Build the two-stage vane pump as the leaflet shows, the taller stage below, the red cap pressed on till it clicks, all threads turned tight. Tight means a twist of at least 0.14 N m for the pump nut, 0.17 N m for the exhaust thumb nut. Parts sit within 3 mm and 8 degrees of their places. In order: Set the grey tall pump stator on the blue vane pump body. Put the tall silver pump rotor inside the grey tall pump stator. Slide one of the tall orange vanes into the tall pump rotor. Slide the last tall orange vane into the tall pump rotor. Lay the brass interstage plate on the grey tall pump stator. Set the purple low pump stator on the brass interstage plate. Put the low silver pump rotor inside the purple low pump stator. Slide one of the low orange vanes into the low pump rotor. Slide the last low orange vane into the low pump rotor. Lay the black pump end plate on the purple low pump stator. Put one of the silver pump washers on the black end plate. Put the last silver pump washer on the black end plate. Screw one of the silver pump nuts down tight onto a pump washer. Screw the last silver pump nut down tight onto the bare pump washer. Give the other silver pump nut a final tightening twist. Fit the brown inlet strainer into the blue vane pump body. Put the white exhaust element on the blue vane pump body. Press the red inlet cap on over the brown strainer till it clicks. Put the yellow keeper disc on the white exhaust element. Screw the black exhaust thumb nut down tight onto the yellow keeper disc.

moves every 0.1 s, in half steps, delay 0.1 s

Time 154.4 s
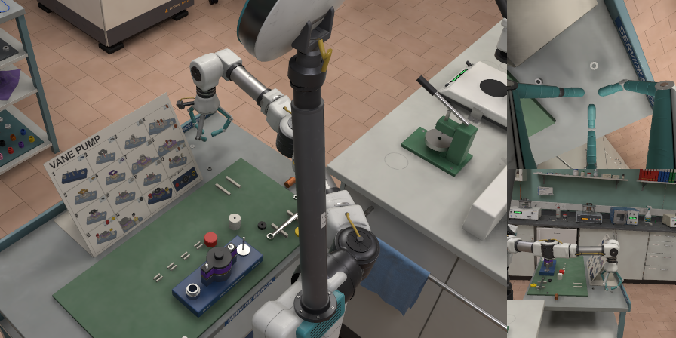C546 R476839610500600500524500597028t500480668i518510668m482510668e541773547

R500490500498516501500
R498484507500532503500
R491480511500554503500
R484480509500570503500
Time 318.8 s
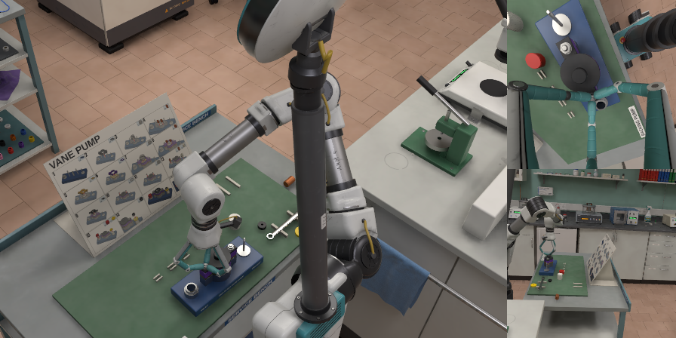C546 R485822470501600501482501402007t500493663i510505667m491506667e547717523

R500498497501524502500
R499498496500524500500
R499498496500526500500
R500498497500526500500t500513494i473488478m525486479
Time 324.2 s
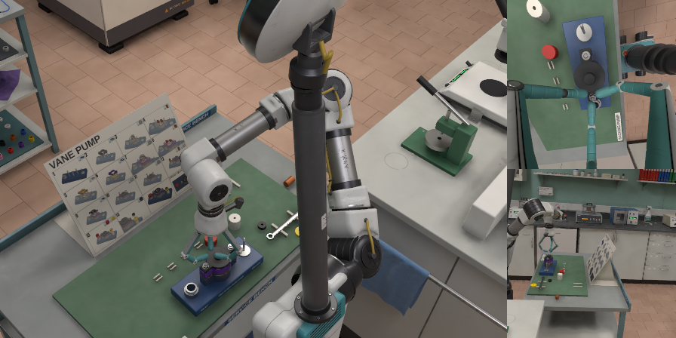C546 R488814474500600501521501402017t500485668i513507668m487508668e554720529

R515498514500382500500
R516498513500382500500
R515498511502380499500
R515498511502380499500e510548533
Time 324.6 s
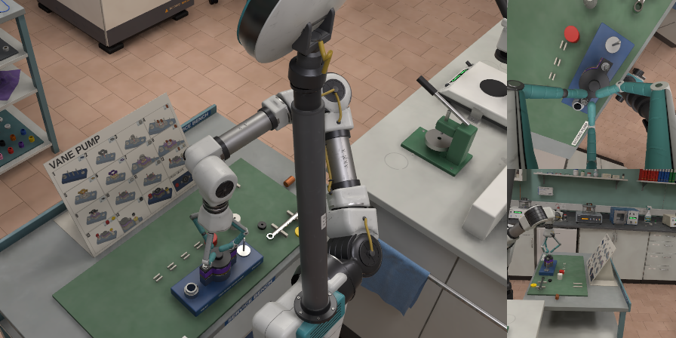C546 R491814476499600500577501436017t500485668i513507668m487508668e556728535

R513498512502380499500e510546531
R513498512500382500500e515546530
R515500514500382500500e516546528
R516500513500382500500e515548527
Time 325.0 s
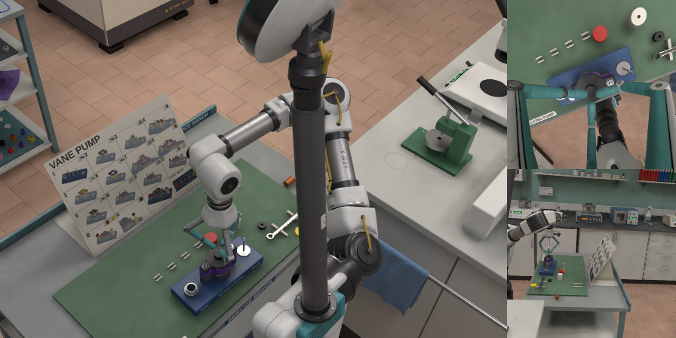C546 R493814478499600500600501497017t500485668i513507668m487508668e557736540

R515500511500382500500e515544524
R515498511500382500500
R515498511500382500500
R516500513500380500500
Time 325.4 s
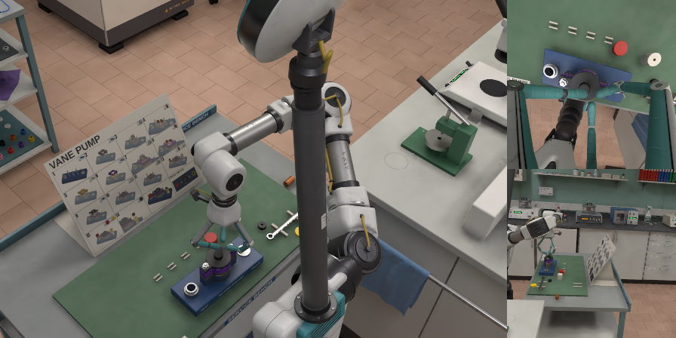C546 R495814481499600500581501559017t500485668i513507668m487508668e559742543

R513504512501380502500e514546520
R513508512501382502500e517544520
R515512511503388500500e514538517
R515524511502416499500e516542515
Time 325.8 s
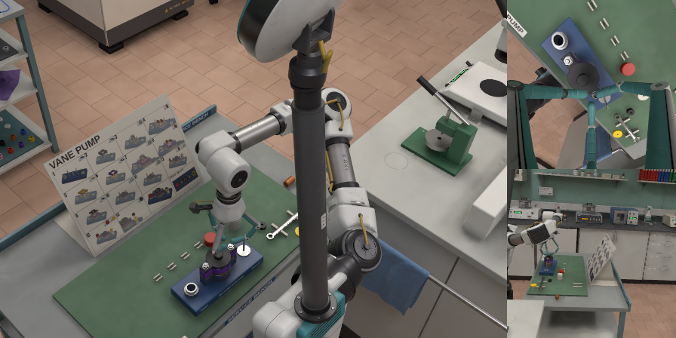C546 R498815483499600499527501596017t500485668i513507668m487508668e560749546

R513534510502450499500e516534513
R508528506
R504516502500492500500
hold
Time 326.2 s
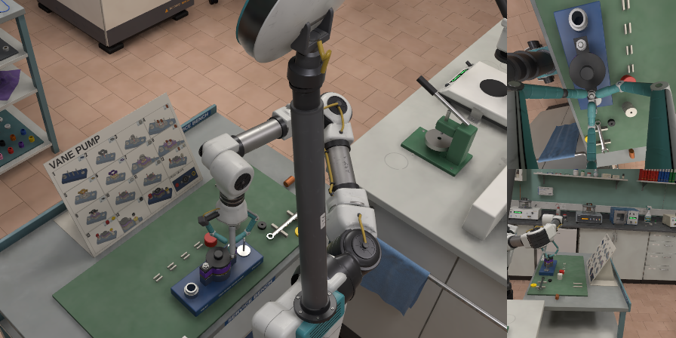C546 R500819485499600500490500600017t500485668i513507668m487508668e562754548

hold
R500498497
hold
R500500497500494500500
R500504497500486500500
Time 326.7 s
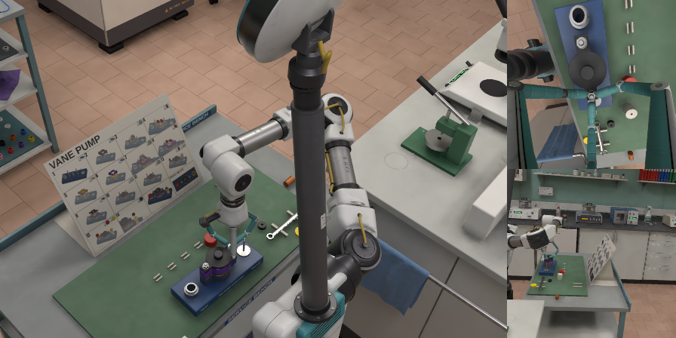C546 R500820486500600499489501599017t500485668i513507668m487508668e562755548

R499506496500482500500
R499508496
R499508496t500505500i496497500m504497500
hold
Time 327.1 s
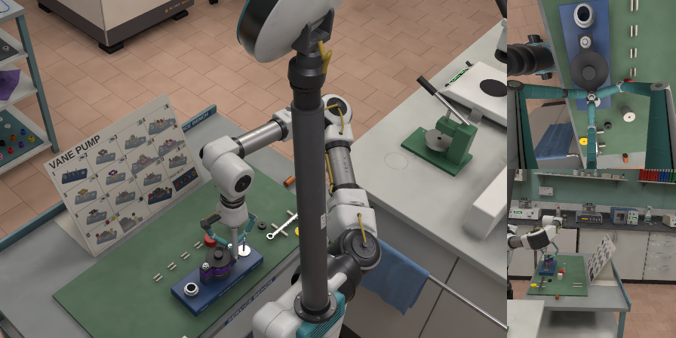C546 R500821485500600499482501598017t500485668i513507668m487508668e562756549

Rt500505500i495498500m504497500
Rt500504497i496498497m504498497
Rt500512491i486492490m514492490
Rt500519486i478487483m522487483
Rt500519486i476486481m525486481
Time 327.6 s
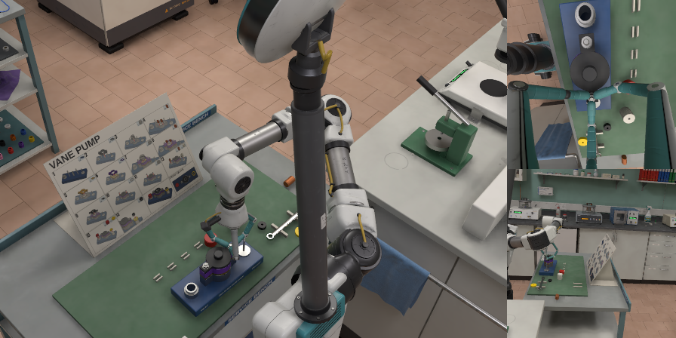C546 R500822485500600499481501598008t500491666i509505667m490506667e562757549

R499498498500502500500t500516489
R499498498500508500500t500516490
R499498498500514500500
R499498498500522500500i475486481
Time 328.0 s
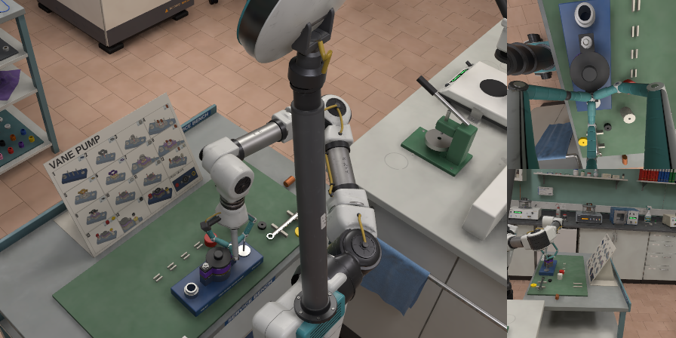C546 R500822485500600499482501598007t500493664i509505667m490506667e561757549

R499498498500524500500
R499498498500526500500
R499498498500528500500
R499498498500528500500t500515491i474487481m525485481
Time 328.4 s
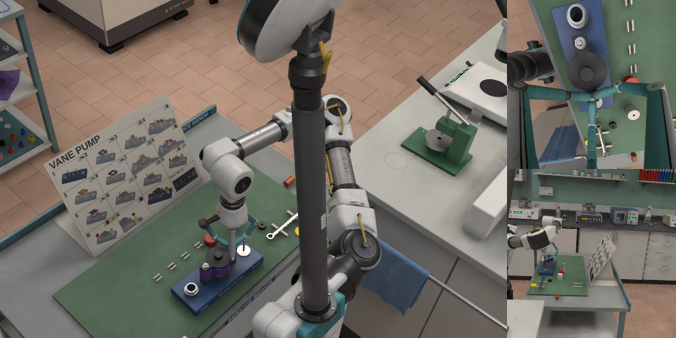C546 R500822485500600499493501600007t500493664i510505667m491506667e562756549

R499498498500528500500
R499498498500524500500
hold
hold
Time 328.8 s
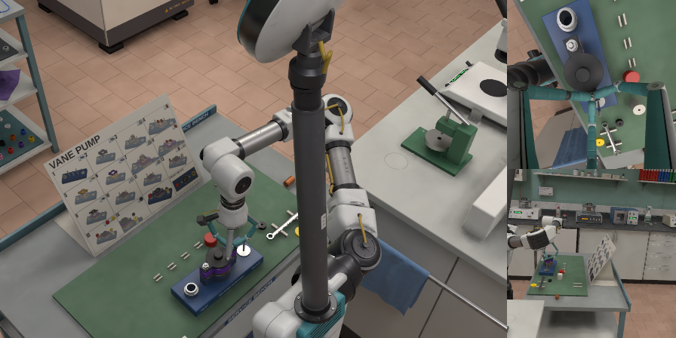C546 R500822485499600499507501600008t500492664i510505667m491506667e562756549

hold
Rt500515492i473488480m525485480
hold
R499498498500504500500
R499498498500512500500e510496499
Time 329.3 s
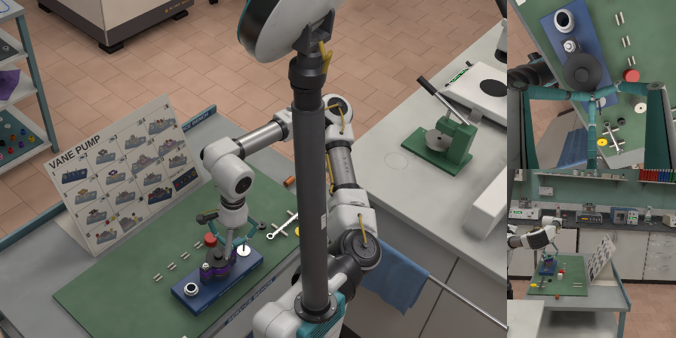C546 R500822485499600499510501599008t500492665i511505667m491507667e562755549

R499498498502520499500i472489479m525485479
R499498498502526499500
R499500498502528499500
R499498498500528500500
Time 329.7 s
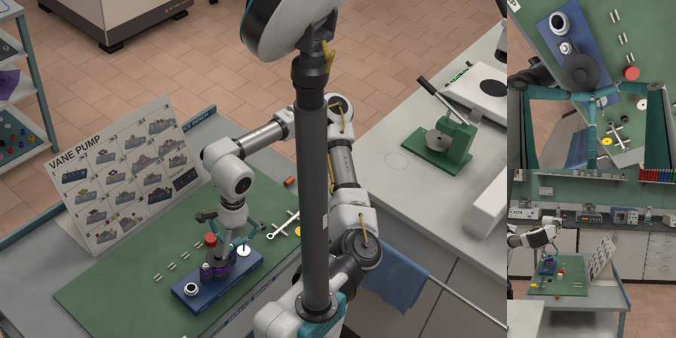C546 R500822485499600500520501598008t500492665i511504667m491507667e562754548

R499498498500528500500
R499500498500528500500t500515493i471491479m524483478
R499500498500530500500
R499500498500530500500
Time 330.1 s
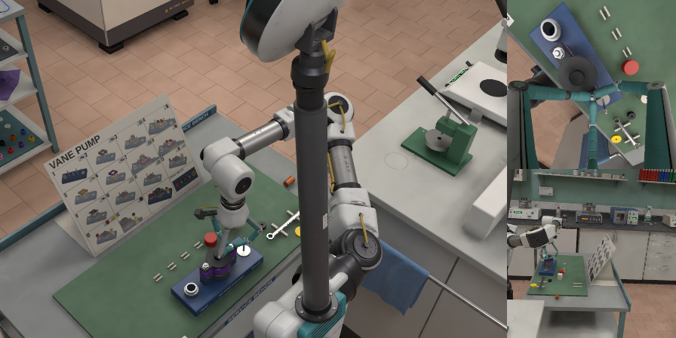C546 R500822485499600500534501594009t500492665i512504667m492509667e563754548

R499500498499530498500t500514493i469492478m524481478
R499500498499528498500e511496501
R499500498499528498500
R499500498500520500500t500514494i468494478m523480478
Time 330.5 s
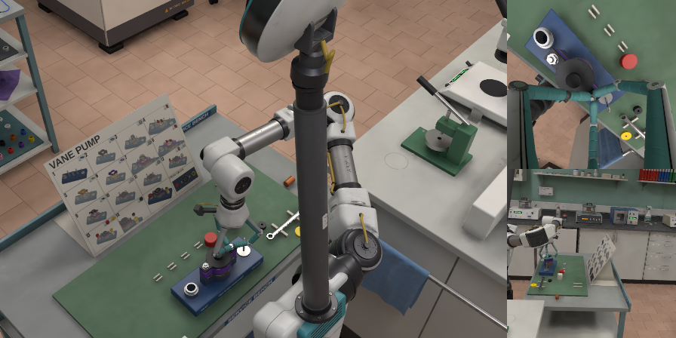C546 R500822485499600499548501588009t500492665i512503667m492510667e563753548

hold
Ri468495477m522479477
hold
hold
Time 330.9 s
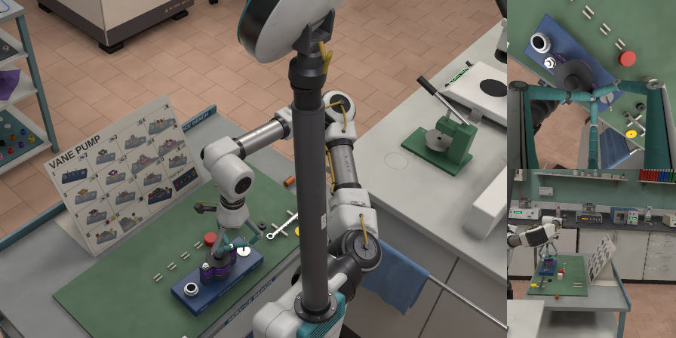C546 R500822485499600499553501585009t500493665i512503667m492510667e563752548

Rt500507497i483495490m513488490
Rt500499500i499500500m501500500
Ri501500500m500500501
Rt500498500i502501500m499501500
Rt500497500i503502500m498501500
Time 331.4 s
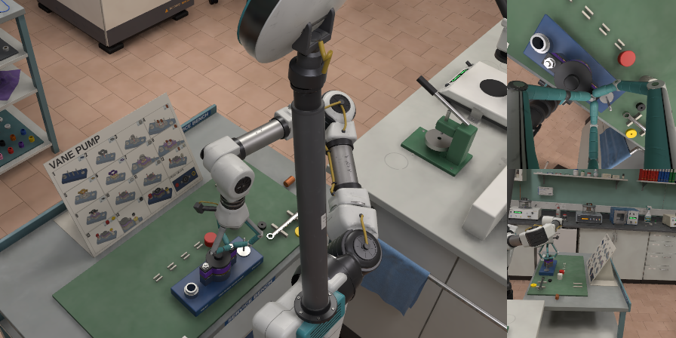C546 R500822485499600499554501584011t500492664i513502667m491511668e563752548

Rt500496500i503502500m497501499
Rt500496501m497502500
Rt500497501i502501500m498501500
R502484496t500498501i500502500m498499500
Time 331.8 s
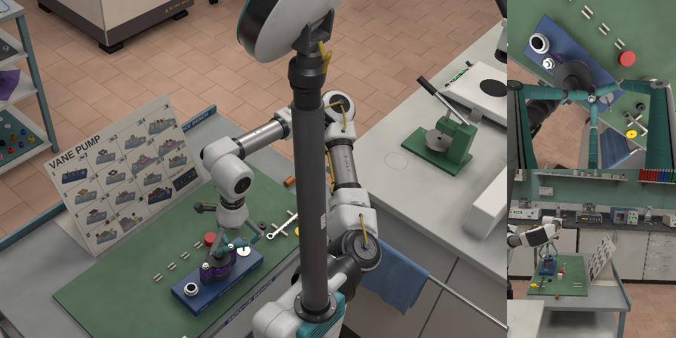C546 R500822486499600499554501584018t500487665i516504667m488512667e563752548

R500462497t500498501i499503500m498498500
R500440497t500498501m499497500
R500426497t500498501m499498500
R500434497t500499501
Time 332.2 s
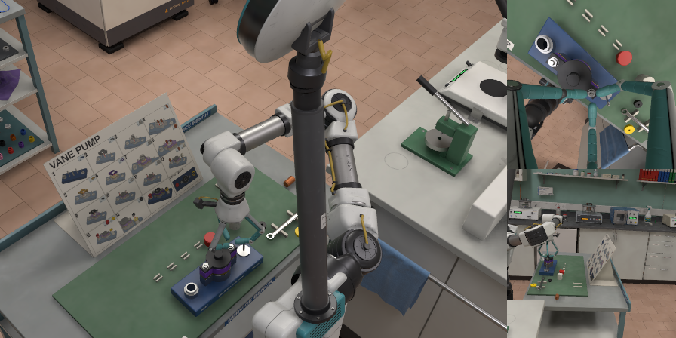C546 R500816486499600499554501584020t500484666i515507668m486509667e564750547

R500456497i500501500
hold
hold
hold
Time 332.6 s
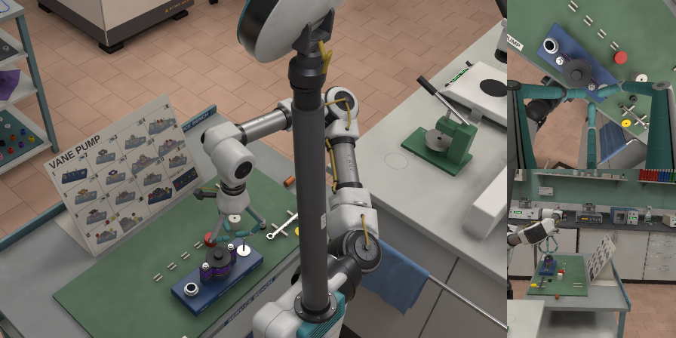C546 R500810486499600499554501584021t500484667i515508668m486509667e564747546

Rm500499500
Rt500499501m499500501
Rt500490511i507504510m492504510
Rt500466527i528516527m472516527
Rt500440529i552530530m448530530
Rt500442517i556533517m444532517
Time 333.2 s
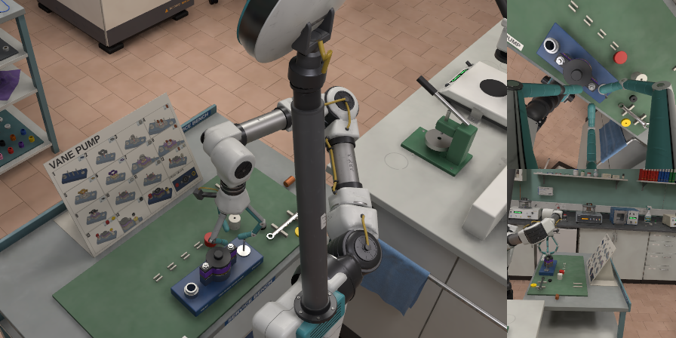C546 R500809486499600499554501584071t500457691i536520690m464521690e564747546

hold
Rt500483499i515509499m485509499
hold
hold
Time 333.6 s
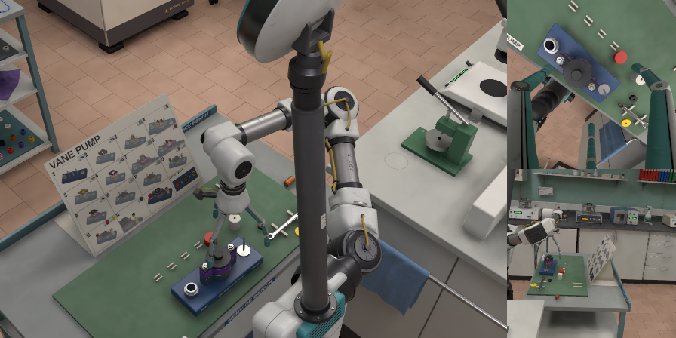C546 R500809486499600499554501584175t500408700i583548700m417548700e564747546

R508484512498502501500t500503500i497498500m503498500e531502502
R518472530495502504500t500510500i492496500m508495500
R532470559488504508500t500512500i490494500m510494500
R547480586483504511500t500512500i491494500m509495500
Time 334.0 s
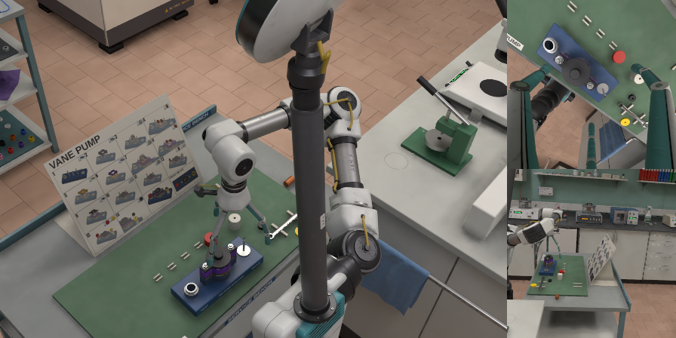C546 R501808487499600498554502584170t500409700i579546700m421546700e568747546

R558496608478506514500t500512500i491494500m509495500e671586509
R564508619476506515500t500512500i491495500m509495500e680592496
R567516622475506516500t500511500i491495500m509495500
R568520623476506518500t500512500i490495500m509495500
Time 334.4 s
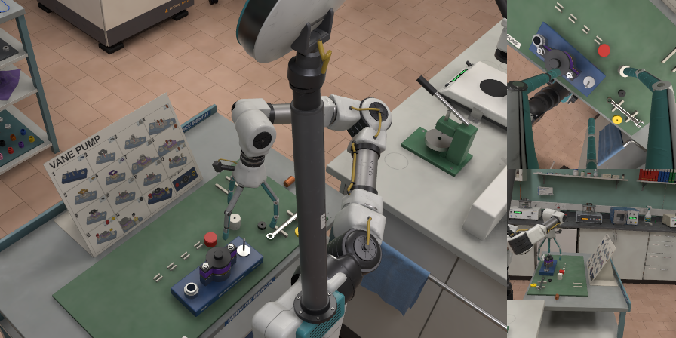C546 R508806502491599487556516581139t500426700i566538700m434538700e592759548

R567522624476506518500t500512500i490495500m509495500
R568522626477506517500t500512500i491495500m509495500
R567522624477508517500t500512500i491494500m509495500
R568524623476508518500t500512500i490494500m509495500
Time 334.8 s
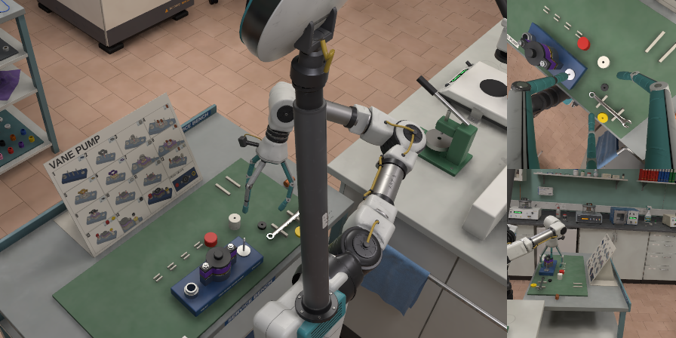C546 R519809522481594473556533576110t500442700i554531700m445532700e616772542

R570524625477508519500t500512500i490494500m509494500
R570524625477506519500t500512500i490494500m510494500
R570526625479506518500t500512500i490494500m510494500
R567528622479506518500t500512500i489494500m510494500
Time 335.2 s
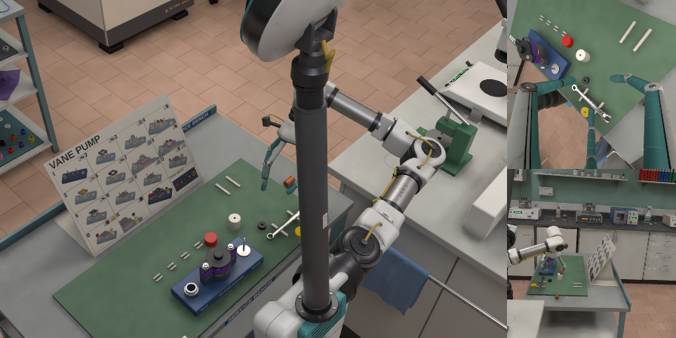C546 R529813542469587461554549568080t500459700i541524700m457524700e628779535

R566532620479506518500t500512500i489494500m511494500
R562536613482506516500t500505500i489494500m511494500
R551548593489504512500t500506500i489494500m511494500
R537556568t500506498i494497498m506497498
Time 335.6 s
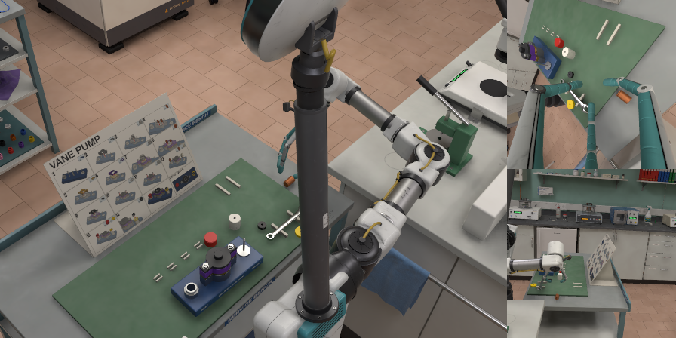C546 R539818561460578452551563559049t500473700i527516700m471517700e630781533

R521560537t500520495i480488493m521488493
R509554516t500501500i499499500m502499500
R503538503t500507498i488493497m512493497
R502520499t500490502i508505503m492504503
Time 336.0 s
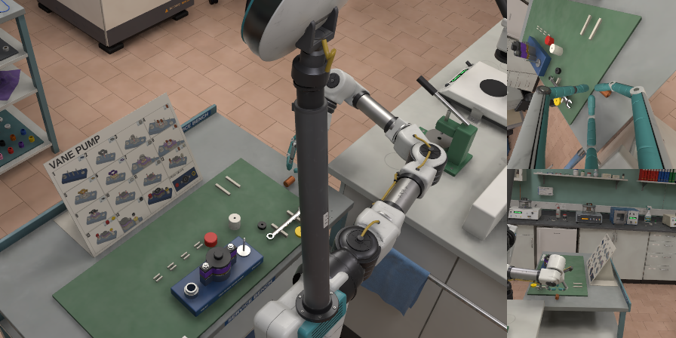C546 R544827570457575450549566557015t500487697i512507696m487508696e629782534

Rt500493502i507504502m494503502
hold
hold
hold
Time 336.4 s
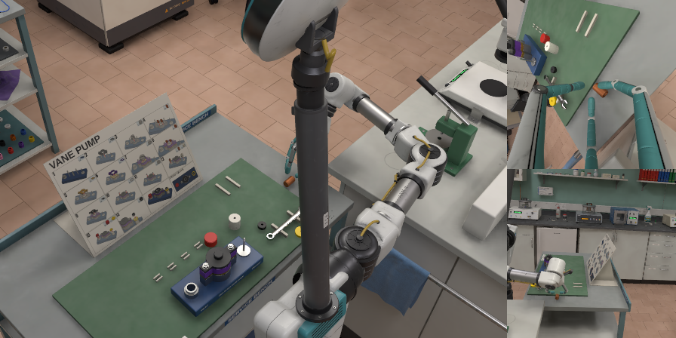C546 R544830570457576451549566557033t500477699i520511699m480511699e630782534

R500508497498500501500
R500520497
R500530497497500503500
R500532497497500503500
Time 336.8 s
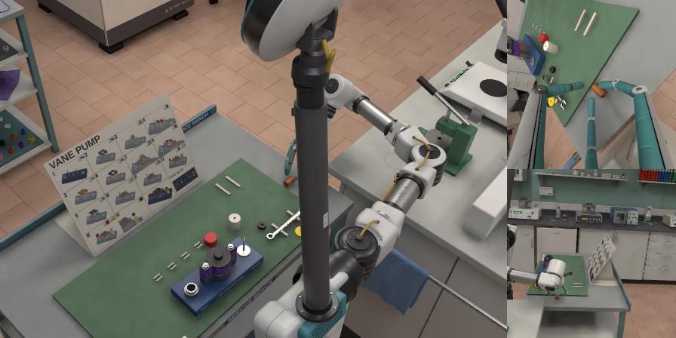C546 R544832570456575450549566557034t500477699i520512699m480511699e630782534

R500532497497500503500
R502528499497500503500t500503500i498499500m502499500
R502522499t500502500
R503514500t500506498i492496498m508495498
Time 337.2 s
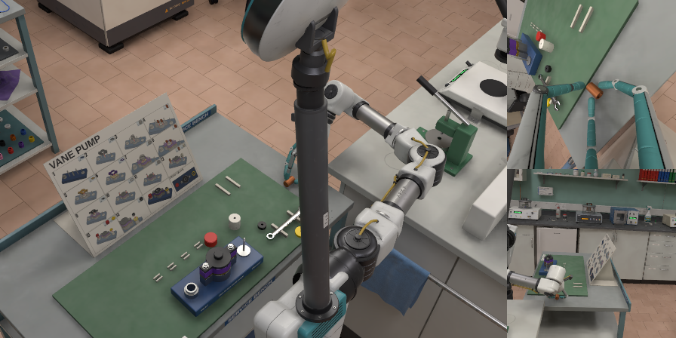C546 R544837570456573449548568555031t500479699i519511699m481511699e629783534

R500506500t500502500i498499500m502499500
Rt500503499i497498499m503498499
R500500497t500506499i492496498m508496498
Ri493496497
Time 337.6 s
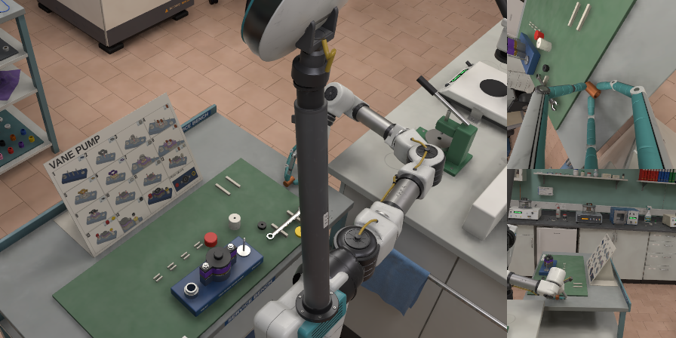C546 R544839571455573448548568555023t500483698i516509698m484508699e629783534

Rt500506498i490495496m510495496
R500494497t500505498i489496496m511495496
R500482497
R500468497i489497497m511496496
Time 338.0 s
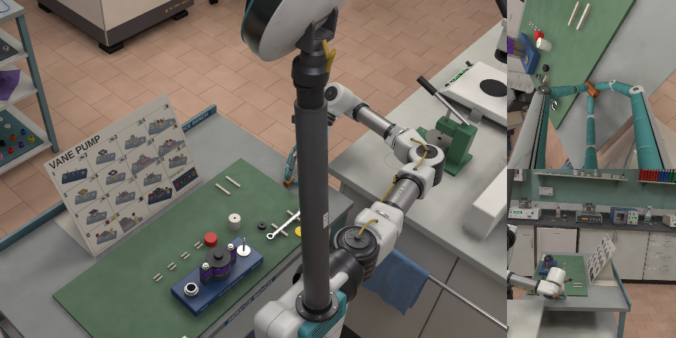C546 R544839571455573448548568555017t500487697i515506698m485506698e629783534

R500456497m512497496
R499450496t500501500
R499450496
R500454497i488498497m513498496
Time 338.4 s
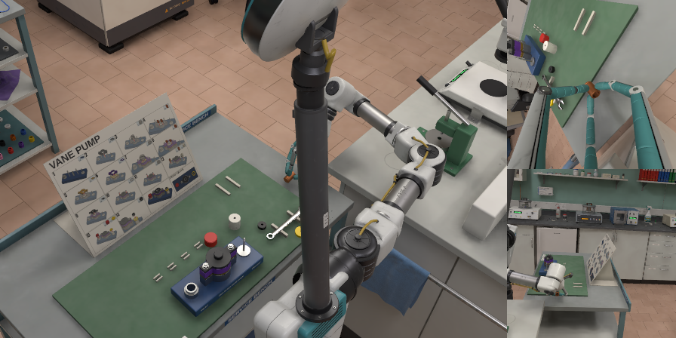C546 R544833571455573449548568555017t500488697i515506698m485506698e629783534

R500466497
hold
hold
R499494496500498500500
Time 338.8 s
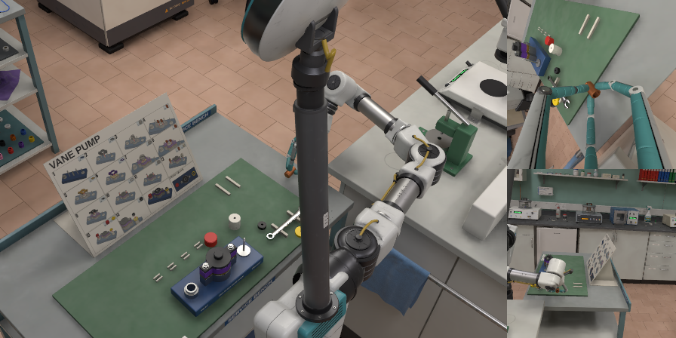C546 R544828571455573449548568555017t500488697i515506698m486506698e629782534

Ri487499496
Rm513498496
R500498497
R496496493506500495500
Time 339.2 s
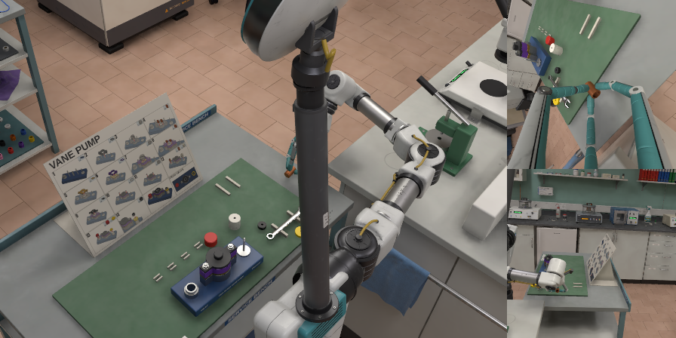C546 R544828571456573448547568556017t500488697i514507698m485507698e629782535

R487494485517500486500i487498496
R478492477529500478500
R472492471535500473500m514498496
R470490471538500470500i486498496
